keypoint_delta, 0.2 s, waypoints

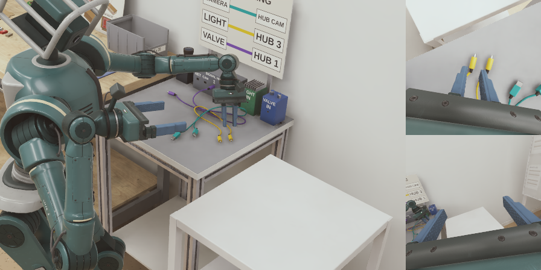R -37 673 1178, 89 7 44, 45 -8 -89, 110. L 153 1046 1801, 7 93 -35, -98 1 -18, 24. Base. Camera 1100, 3 52 85, 100 -6 0

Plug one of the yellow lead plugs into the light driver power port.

L500500500500500500500500500 B500500500
